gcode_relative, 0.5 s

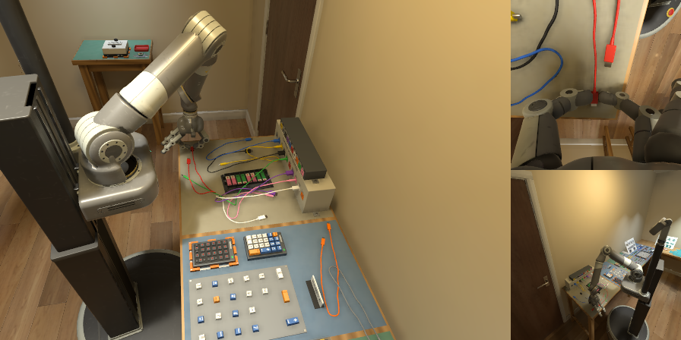R 353 365 831, -4 0 -100, -98 17 4, 9, tips 0 -17 158, 30 125 157, 0 15 160, -30 125 157. Base. Camera 149 -727 1716, 33 66 -68, 92 -39 7

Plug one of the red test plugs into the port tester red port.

G91 G1 X0.0 Y-0.7 Z-25.2
